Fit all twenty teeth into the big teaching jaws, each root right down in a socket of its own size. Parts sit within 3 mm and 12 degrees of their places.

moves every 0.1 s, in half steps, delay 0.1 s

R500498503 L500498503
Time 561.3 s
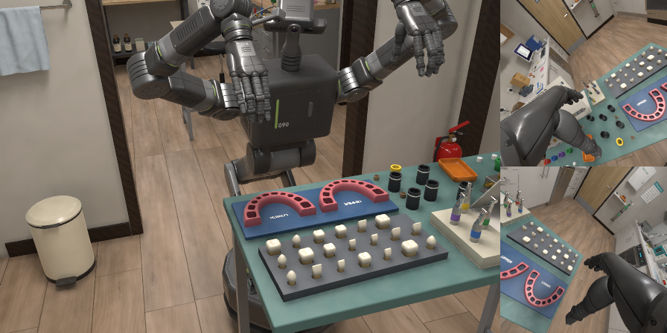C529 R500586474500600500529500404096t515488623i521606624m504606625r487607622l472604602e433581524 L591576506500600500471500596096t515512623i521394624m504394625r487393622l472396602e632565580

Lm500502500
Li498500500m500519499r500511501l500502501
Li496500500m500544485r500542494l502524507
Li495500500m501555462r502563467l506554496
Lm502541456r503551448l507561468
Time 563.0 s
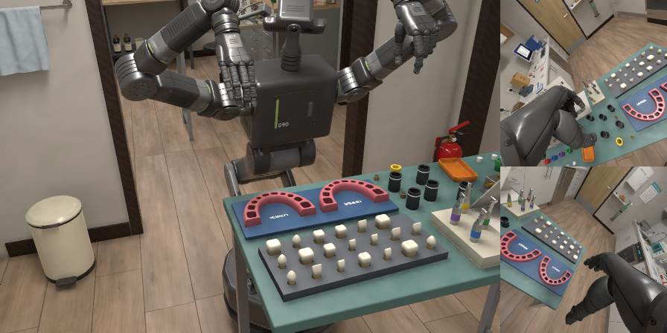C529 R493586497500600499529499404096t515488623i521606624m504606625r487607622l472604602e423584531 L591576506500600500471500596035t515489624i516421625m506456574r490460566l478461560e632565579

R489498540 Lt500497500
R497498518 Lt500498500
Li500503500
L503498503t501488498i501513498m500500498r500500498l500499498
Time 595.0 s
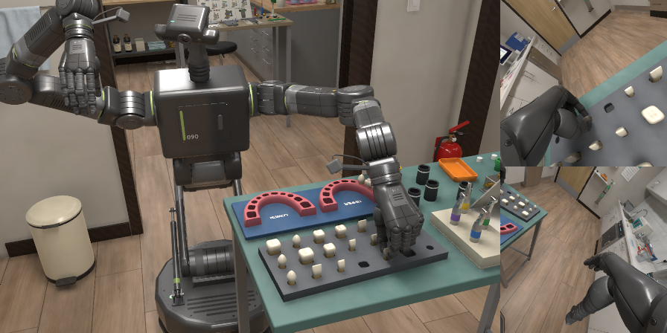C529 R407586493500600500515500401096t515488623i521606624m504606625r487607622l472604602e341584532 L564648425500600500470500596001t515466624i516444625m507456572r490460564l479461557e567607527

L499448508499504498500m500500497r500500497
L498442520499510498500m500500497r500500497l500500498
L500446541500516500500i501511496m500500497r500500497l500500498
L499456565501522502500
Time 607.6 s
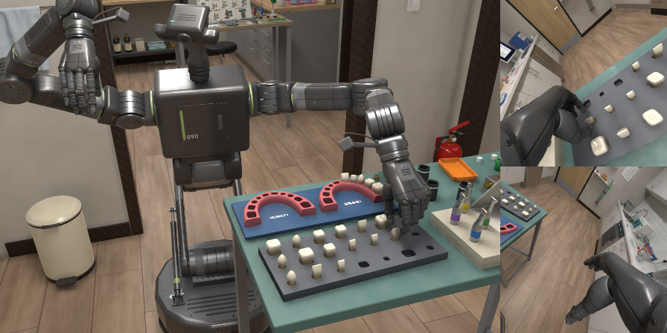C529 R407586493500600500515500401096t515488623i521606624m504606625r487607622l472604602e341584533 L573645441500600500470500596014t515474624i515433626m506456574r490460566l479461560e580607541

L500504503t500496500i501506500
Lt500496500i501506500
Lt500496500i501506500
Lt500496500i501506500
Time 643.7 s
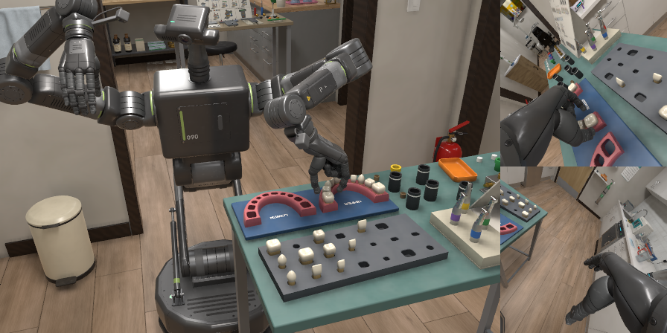C529 R407586493500600500515500401096t515488623i521606624m504606625r487607622l472604602e341584532 L542639475500600500400500493026t515482625i516426626m507456567r490459559l478459553e562580536

L478482441500558500500m500500506r500500504l500500503e489496493
L469490420498564501500r500500502l500500502e481500482
L465496412497566500500r500500502l500500502
L464498411497566500500m500500501r500500502
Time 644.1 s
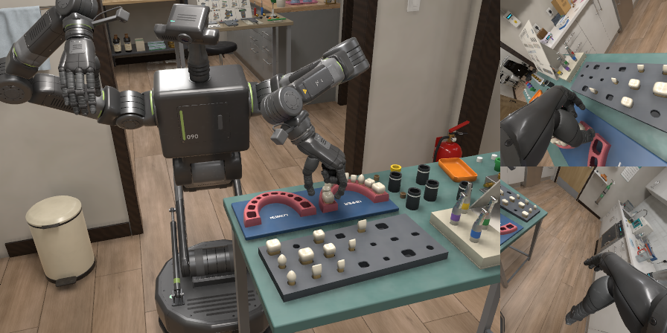C529 R407586493500600500515500401096t515488623i521606624m504606625r487607622l472604602e341584533 L537635461500600501406499534028t515483625i515424625m507456574r490459564l478460558e560579534

L466498410498566501500
L465498412498566501500r500501501
L467500411497566500500e479524471
L465502412497566500500
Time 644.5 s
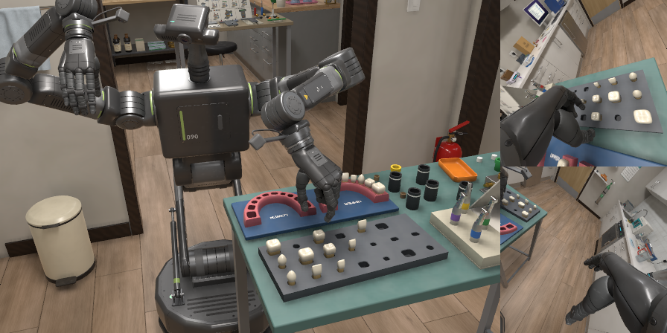C529 R407586493500600500515500401096t515488623i521606624m504606625r487607622l472604602e341584533 L529635442500600501432499574028t515483625i515424625m507456574r490459566l478461559e556584528

L470510424498558501500
L478522441497548503500
L488522463497532503500
L493516482497518503500
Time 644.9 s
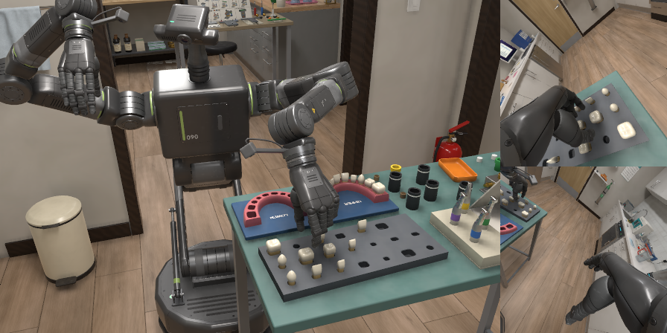C529 R407586493500600500515500401096t515488623i521606624m504606625r487607622l472604602e341584533 L524639427500600501465499594028t515483625i515424625m507456574r490460566l478461559e551591522

L499506496498508501500
L501502502
hold
hold
L501522502t500494500i500505500
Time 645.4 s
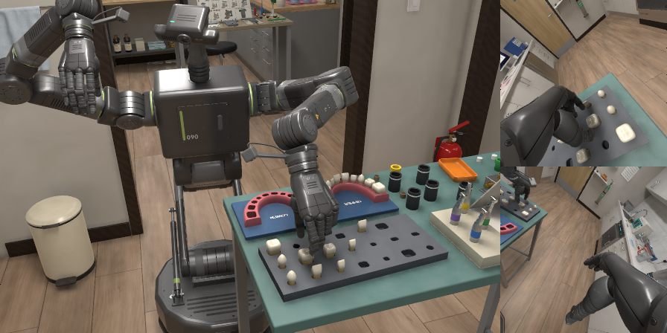C529 R407586493500600500515500401096t515488623i521606624m504606625r487607622l472604602e341584533 L523640426500600500471500596028t515483625i515424625m507456574r490460566l478461559e552593520

L501542502
L503538503e502510496
L503518503t500495500i500504500
L500502503t500495500i500504500
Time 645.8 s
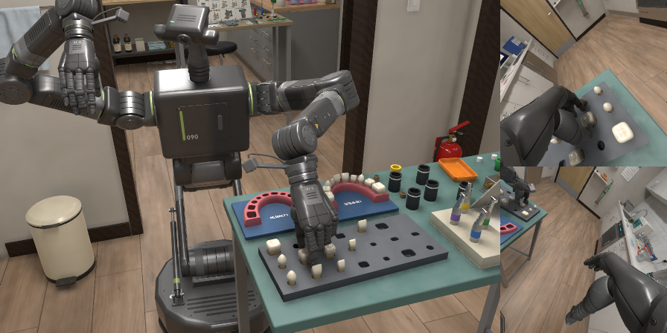C529 R407586493500600500515500401096t515488623i521606624m504606625r487607622l472604602e341584533 L523647425500600501470499596020t515477625i515428625m507456574r490460566l478461559e552596520

Lt500495500i500504500
Lt500495500i500504500
Lt500495500i500504500
Lt500495500i500504500
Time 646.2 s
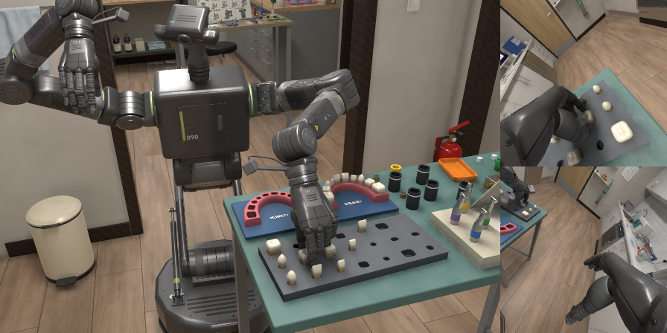C529 R407586493500600500515500401096t515488623i521606624m504606625r487607622l472604602e341584533 L523647426500600500470500596013t515472625i515433625m507456574r490460566l478461559e552595520

Lt500497499i500502499
Lt501493497i501506498m500500498r500500498l501500499
L501496502t501489496i501511497m500500497r500500497l501500497
L501482502m500500497
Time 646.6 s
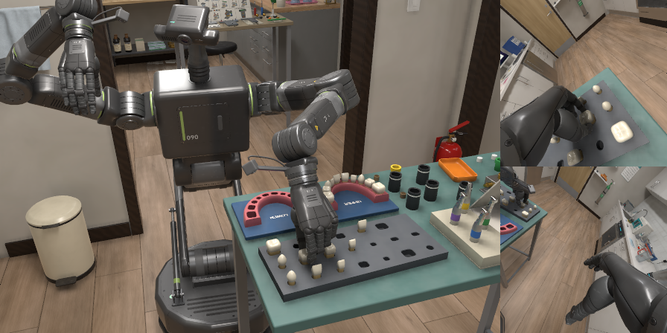C529 R407586493500600500515500401096t515488623i521606624m504606625r487607622l472604602e341584532 L523647426500600500470499596010t515470624i515434625m507456573r490460565l479461558e552595520

L501464504497502500500i502510497m500500497r500500497
L501448507497510500500m500500497r500500497l500500498
L503442513500522500500m500500497l500500498
L504446527501538502500m500500497r500500497l500499498
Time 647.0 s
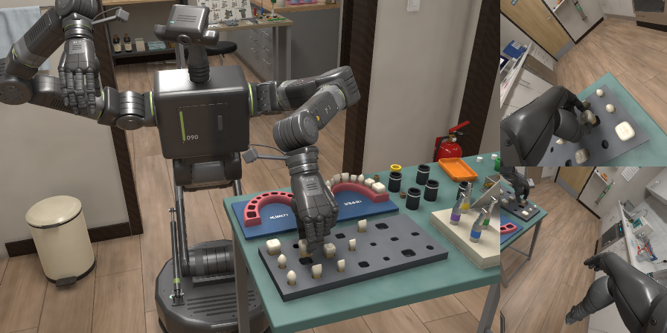C529 R407586493500600500515500401096t515488623i521606624m504606625r487607622l472604602e341584532 L523640426500600499475501597010t515470624i516435625m507456569r490460561l479460555e553593521

L507456543500552500500
L509470562500560500500m500500497r500499497l500499498e562502545
L509482575500564500500
L510490582501566502500m500500497l500499498
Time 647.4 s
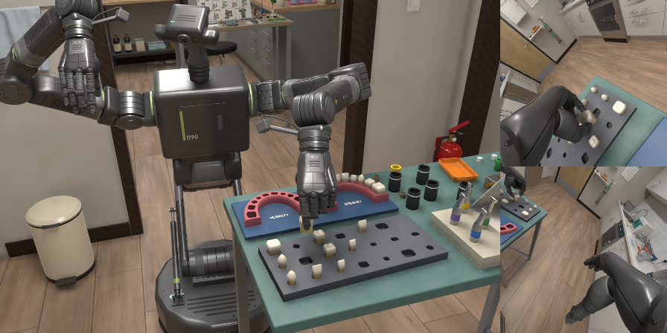C529 R407586493500600500515500401096t515488623i521606624m504606625r487607622l472604602e341584533 L524632436500600500512500599010t515470624i516434625m507456566r490460558l478459553e562593528

L509498585501568502500r500499499
L510500582501568502500
L508500583501568502500m500499499r500499499
L509498585501568502500e535528534
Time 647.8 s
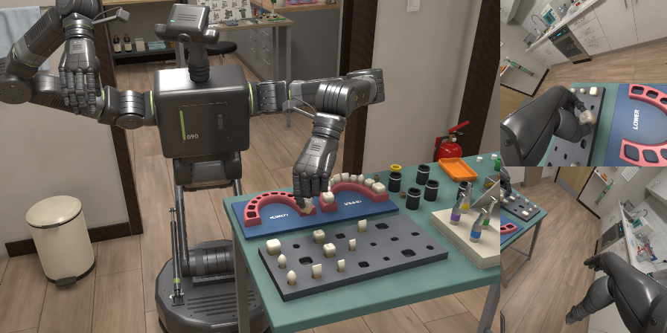C529 R407586493500600500515500401096t515488623i521606624m504606625r487607622l472604602e341584533 L526632453500600499557500582010t515470624i516434625m507456564r490459557l478458551e575599538

L508500583501566502500e528520531
L507502572503560500500t502490498r499499499
L504504556503552500500
L502506534503534500500
